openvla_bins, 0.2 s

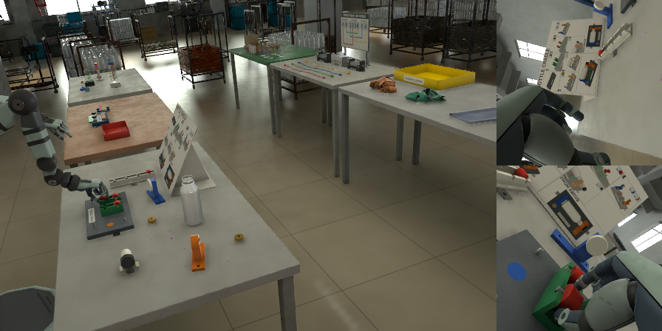R -576 130 1707, 38 80 46, 86 -49 14, 14, tips 13 21 104, 13 56 106, 6 38 53, -8 36 47. L -889 -139 2098, 47 66 58, -85 18 49, 30, tips 13 -10 105, 13 -68 105, 5 -36 62, -8 -34 55. Base. Camera 794, -10 -91 -40

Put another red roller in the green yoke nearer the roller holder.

129 130 129 128 128 128 0 128 128 128 128 128 128 128 128 128 128 128 128 128 128 128 128 128 128 96 128 128 128 128 128 128 128 128 128 128 128 128 128 128 128
